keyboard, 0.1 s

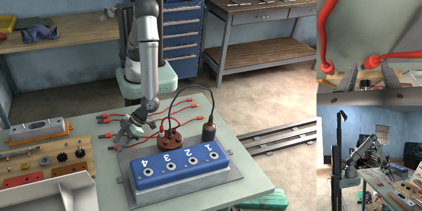R -173 793 757, -61 72 -33, 47 0 -88, 43. Base. Camera 819, 0 61 79, 100 1 0

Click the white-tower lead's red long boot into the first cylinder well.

> f2
